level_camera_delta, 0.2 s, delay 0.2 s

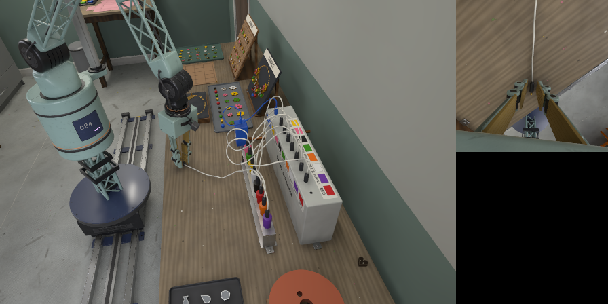R -238 814 887, -11 99 2, -64 -5 -77, 26. Camera 844, -4 66 75, 100 7 0

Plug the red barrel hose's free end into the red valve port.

R500503500500500500475
